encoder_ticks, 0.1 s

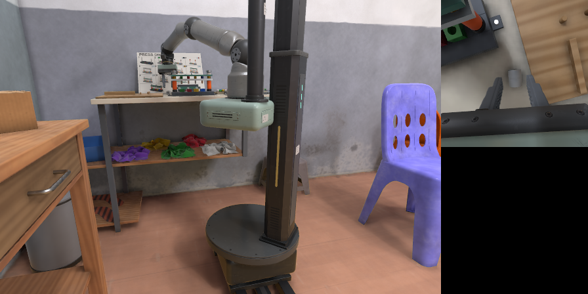R joints 18 61 -12 44 18 89 30, 663 -221 856, -15 22 -97, 84 54 -1, 38. Torso joints 421. Base. Camera -402 906 876, 51 -82 -26, -85 -52 -1
2254,2744,1916,2543,2251,3064,2393,38,421,0,0,2048

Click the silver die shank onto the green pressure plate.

2254,2747,1916,2547,2252,3057,2392,38,421,0,0,2048
